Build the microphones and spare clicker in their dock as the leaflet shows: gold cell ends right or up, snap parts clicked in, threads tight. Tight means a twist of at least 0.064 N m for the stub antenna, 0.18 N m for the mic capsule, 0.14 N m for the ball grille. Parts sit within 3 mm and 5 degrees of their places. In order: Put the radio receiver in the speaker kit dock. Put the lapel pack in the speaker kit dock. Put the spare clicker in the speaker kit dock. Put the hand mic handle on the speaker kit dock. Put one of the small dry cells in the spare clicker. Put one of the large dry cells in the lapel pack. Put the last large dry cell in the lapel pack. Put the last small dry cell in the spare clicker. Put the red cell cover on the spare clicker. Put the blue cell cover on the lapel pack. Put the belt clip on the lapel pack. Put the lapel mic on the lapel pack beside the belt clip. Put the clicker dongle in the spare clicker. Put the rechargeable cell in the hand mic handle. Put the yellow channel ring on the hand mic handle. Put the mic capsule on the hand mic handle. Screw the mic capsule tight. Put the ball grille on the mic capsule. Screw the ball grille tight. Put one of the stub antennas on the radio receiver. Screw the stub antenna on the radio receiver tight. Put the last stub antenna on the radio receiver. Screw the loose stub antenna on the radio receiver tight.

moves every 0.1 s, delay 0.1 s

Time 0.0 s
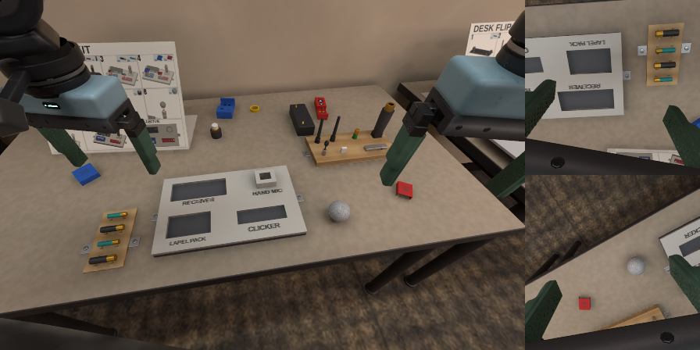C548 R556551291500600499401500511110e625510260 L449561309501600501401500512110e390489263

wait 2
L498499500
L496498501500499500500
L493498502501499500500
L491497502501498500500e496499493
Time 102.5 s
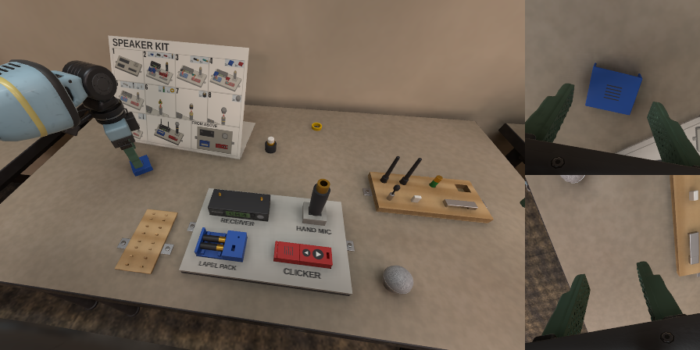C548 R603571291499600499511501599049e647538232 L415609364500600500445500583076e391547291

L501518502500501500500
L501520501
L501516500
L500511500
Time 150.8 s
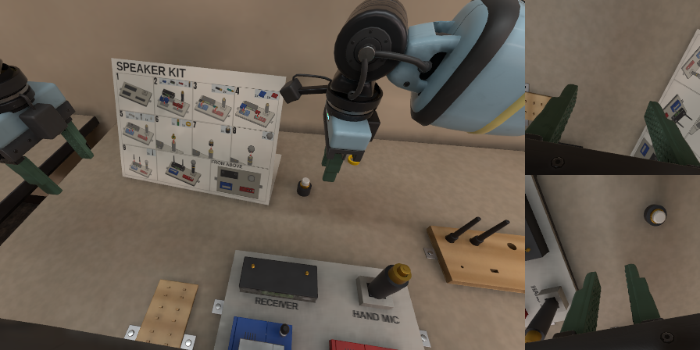C548 R534577320500600500511500599027e602533284 L425570313500600500512500599069e368534263

B536524500
B528518500
B518512500
B508506500
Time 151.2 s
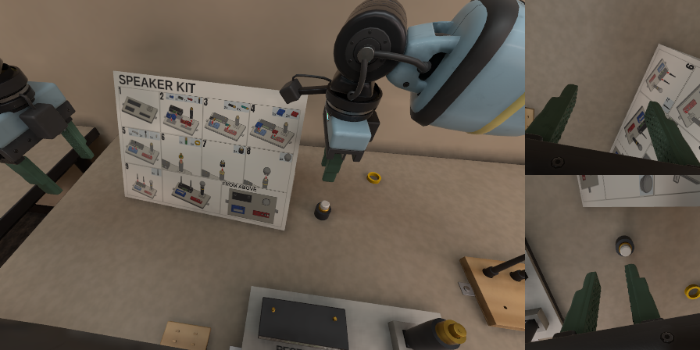C548 R534577319500600499511501599027e602533284 L425570312500600500512500599069e368534263

hold
hold
hold
hold
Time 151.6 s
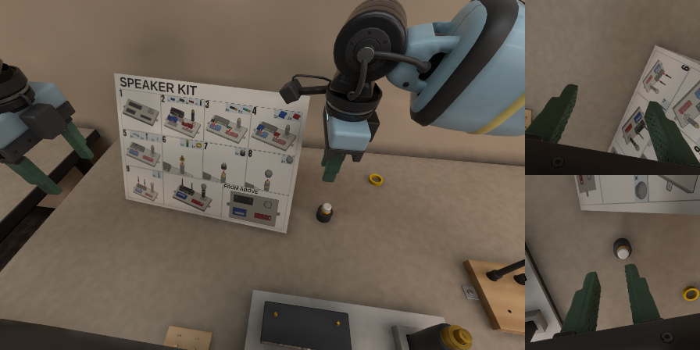C548 R534577320499600500511500599027e602533285 L425569313500600501512499599069e368534264

hold
hold
hold
R506502504500500500529
R513504508
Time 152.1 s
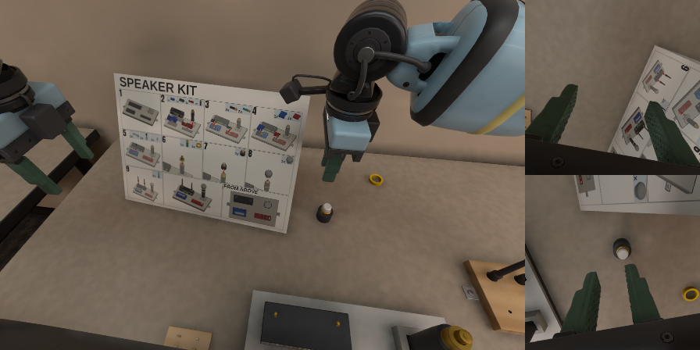C548 R535577320499600500511500599027e602533285 L425570313500600501512499599069e368534264

R523507515
R533510521500501500500
R541516527
R546521530500501500500
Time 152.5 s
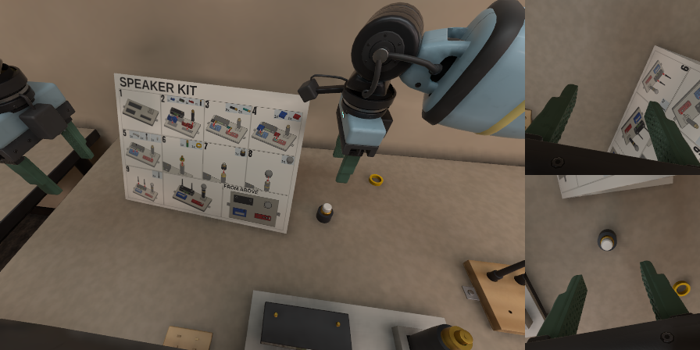C548 R546581327499600500512500599056e608536282 L425570313500600501512499599069e368534264

R546528530
R544532529500501500500
R543537528
R540538526
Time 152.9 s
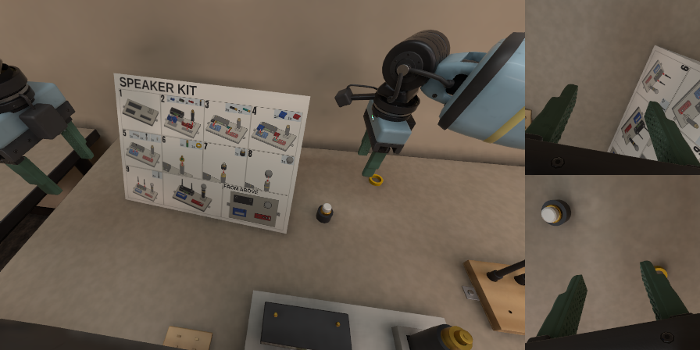C548 R565593341499600499513501599056e612543280 L425570313500600501512499599069e368534264

R535535523501501499500
R528529519
R520521514
R512513509
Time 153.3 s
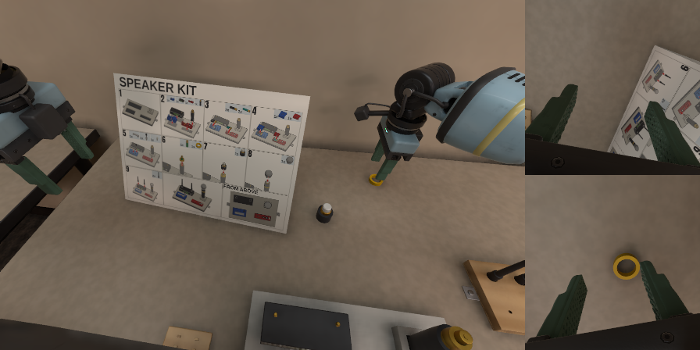C548 R579607350499600499514501599056e610549281 L425570313500600501512499599069e368534264

R505506504
hold
R500500500500500500500
hold
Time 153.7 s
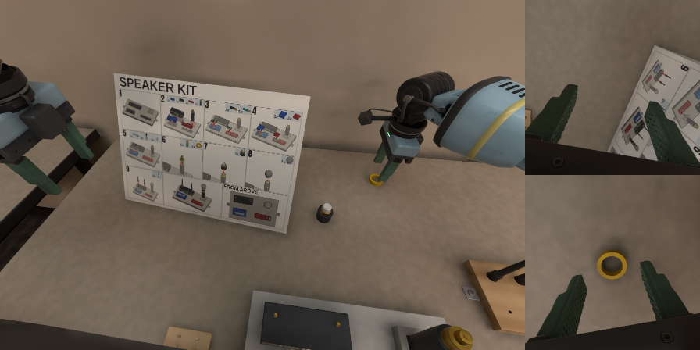C548 R582610352499600500514500599056e609549281 L425570313500600501512499599069e368534264

hold
R501506500
R502512499
R502518499
R501520499
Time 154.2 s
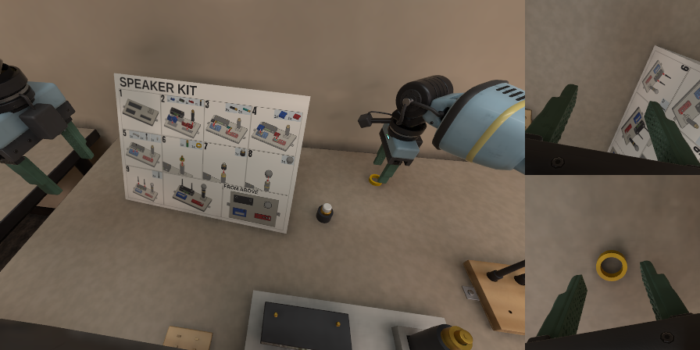C548 R582613352499600500514500599056e609552281 L425570313500600501512499599069e368534264

R500516499
R500511500
hold
R500502500
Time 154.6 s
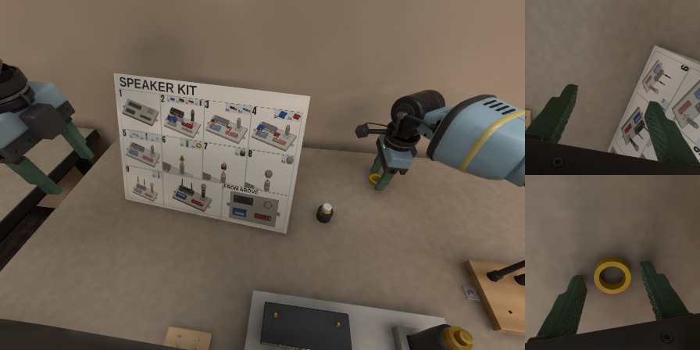C548 R582620352499600500514501599056e609554281 L425570313500600501512499599069e368534264

hold
R500500500500500500460
R500499500500500500460
R500499500500500500460
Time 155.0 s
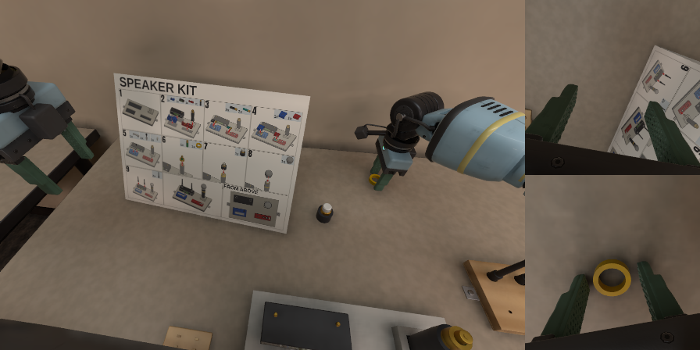C548 R582620352499600500514500599036e609554280 L425570313500600501512499599069e368534264

R500500500500501500464
hold
hold
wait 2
R500495500
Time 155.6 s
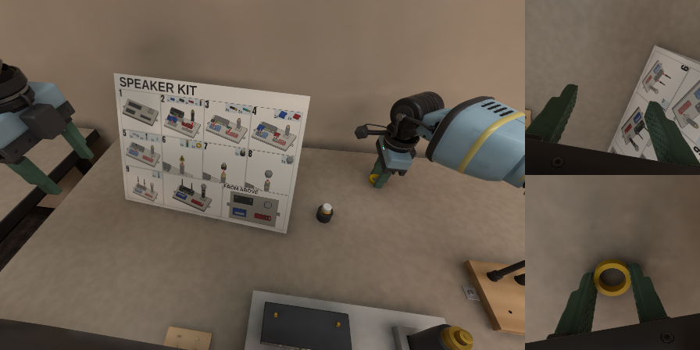C548 R582620352499600500515500599034e609554280 L425570313500600501512499599069e368534264

R500490500
R500481500
R500474500
R500470500
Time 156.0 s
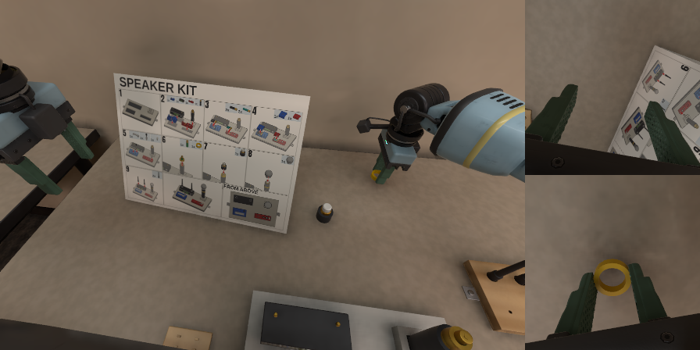C548 R582612352499600500515500599034e610551280 L425570313500600501512499599069e368534264

R500472500
R500479500
R500487500
R500494500
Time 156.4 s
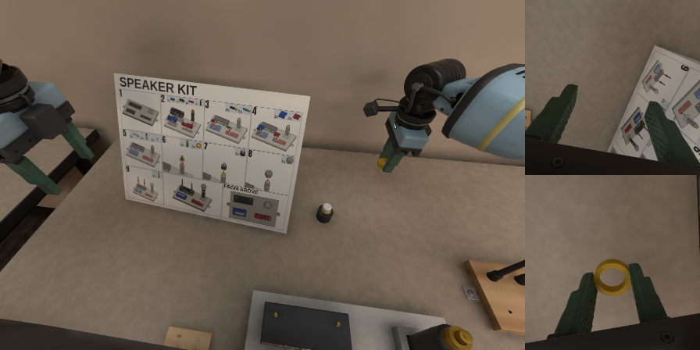C548 R582603352499600500515500599034e611546280 L425570313500600501512499599069e368534264

R500498500
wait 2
B497502500
B491507500
B482515500
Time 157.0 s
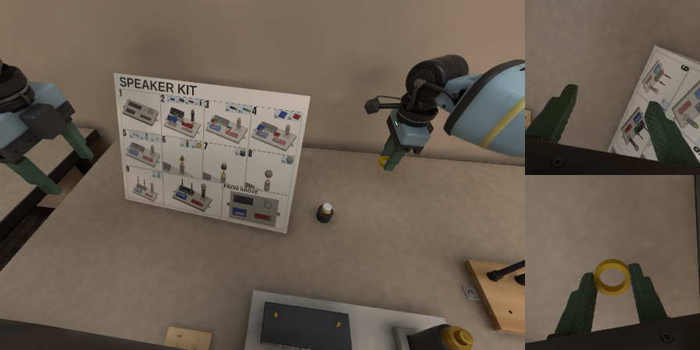C548 R582602352499600499515501599034e609546279 L425570312500600500512500599069e367534262

B473522500
B466528501
B462531501
B461532501
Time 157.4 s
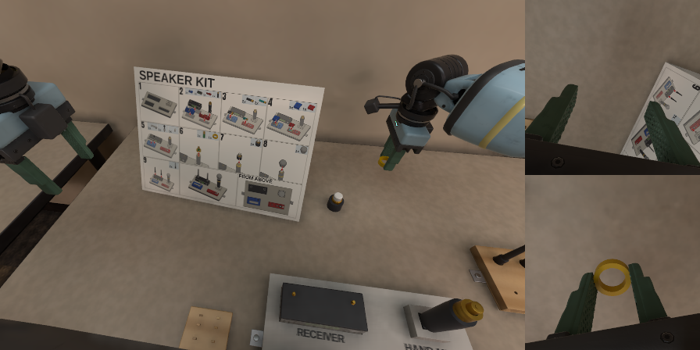C548 R582602352499600500515501599034e608546279 L425570313500600500512500599069e366534262

B463530500
B468526500
B476520500
B485513500
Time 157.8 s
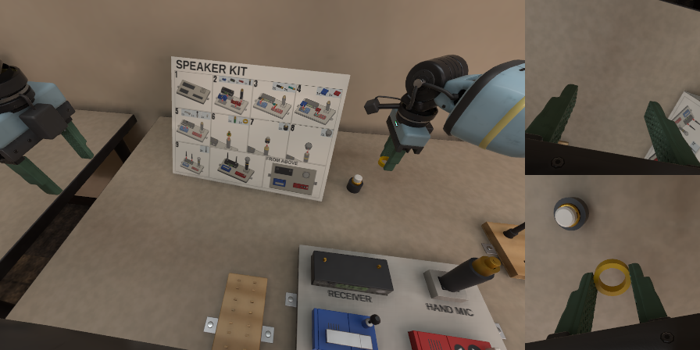C548 R582602352500600500515500599034e610546280 L425570313500600501512499599069e368534263

B494505500
hold
hold
R500497500 B499501500
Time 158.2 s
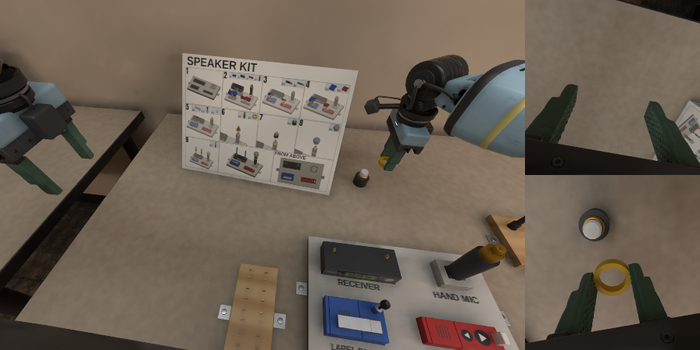C548 R582602352499600500515500599034e611546280 L425570313500600501512499599069e368534264

R499491498
R500484492
R503481485
R507478474
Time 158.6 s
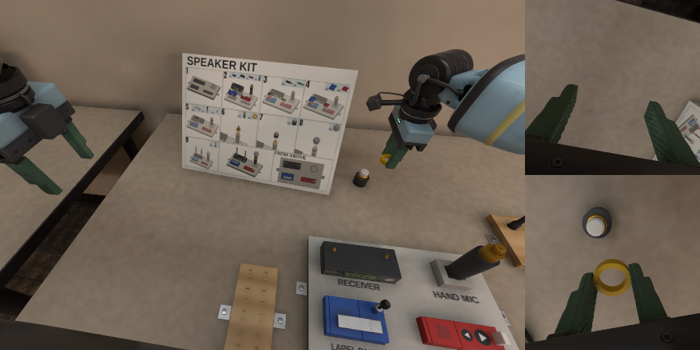C548 R583598349499600500515500599034e614544278 L425570313500600501512499599069e369534264

R508476463
R508476452499499500500
R510477445
R511478443
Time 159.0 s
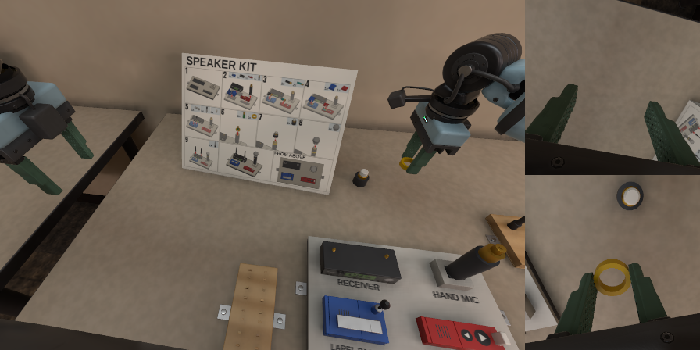C548 R586588332500600500514500599034e629540265 L425570313500600501512499599069e368534264

R511479441499499501500
R511481441e528492456
R511483442
R510489446
